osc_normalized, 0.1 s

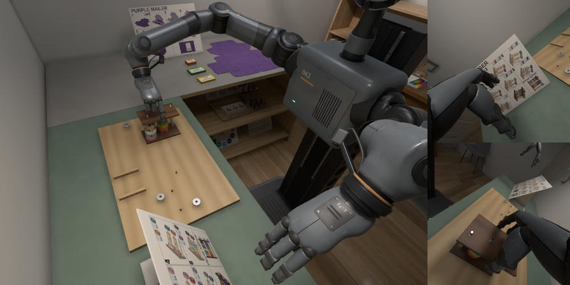R 581 -307 127, 1 -2 -100, -3 100 -2, 51, tips 16 1 123, 28 93 125, 6 45 63, -14 42 57. L 498 322 269, 0 0 -100, -100 0 0, 96, tips 17 13 122, 29 -106 123, 6 -107 125, -18 -107 121. Base. Camera 707 388 660, -34 -62 -71, -90 44 5

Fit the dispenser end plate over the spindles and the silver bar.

[0.000, 0.000, 0.000, 0.000, 0.000, 0.000, -0.10, -0.002, -0.009, 0.000, 0.000, 0.011, 0.000, 0.000, 0.000, 0.000, 0.000, 0.000, 0.000, 0.000, 0.000, 0.000, 0.000, 0.000, 0.000, -1.00, 0.000, 0.000, 0.000, 0.000, 0.000, 0.000, 0.000, 0.000, 0.000, 0.000, 0.000, 0.000, 0.000, 0.000, 0.000]
